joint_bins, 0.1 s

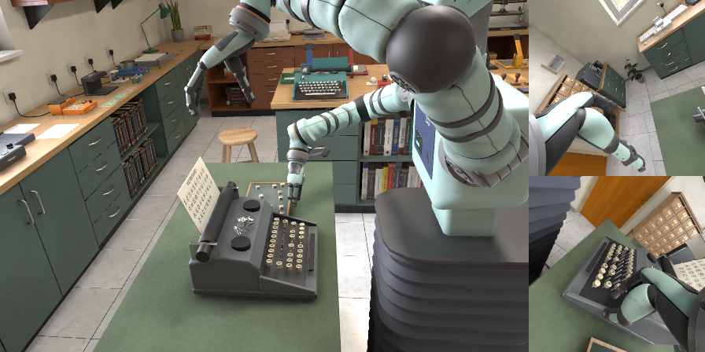R joints 29 60 -39 116 97 -69 -12, 383 -181 105, 3 -1 -100, 24 97 -1, 11, tips 12 23 104, 13 56 105, 5 37 62. L joints 138 72 -99 97 134 -115 115, 469 239 545, 0 0 -100, -87 -50 0, 81, tips 13 10 103, 18 -89 104, 3 -90 105. Torso joints 321. Base. Camera 306 888 746, 14 -88 -46, -99 -12 -7

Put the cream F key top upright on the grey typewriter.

126 126 131 119 111 135 149 34 128 128 128 128 128 128 128 128 128 128 128 128 128 128 128 128 255 128 128 128 128 128 128 128 128 128 128 128 128 128
